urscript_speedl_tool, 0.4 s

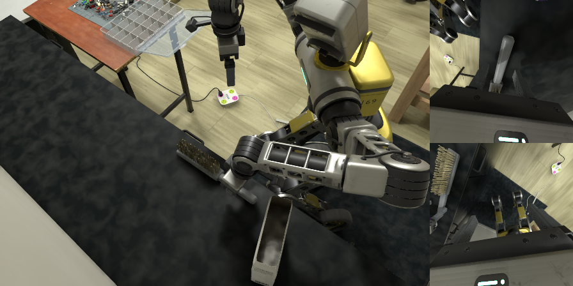R -17 673 674, 0 100 0, -9 0 100, 110. L -6 831 393, -14 98 12, -64 0 -77, 53. Camera 878, -7 84 53, 100 8 0

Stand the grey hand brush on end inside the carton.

speedl(in_tool([0.000, 0.000, 0.000, 0.00, 0.00, 0.00]), a=5) # right
rq_move(0) # right
speedl(in_tool([-0.001, 0.000, 0.073, 0.00, 0.01, 0.00]), a=5) # left
rq_move(144) # left
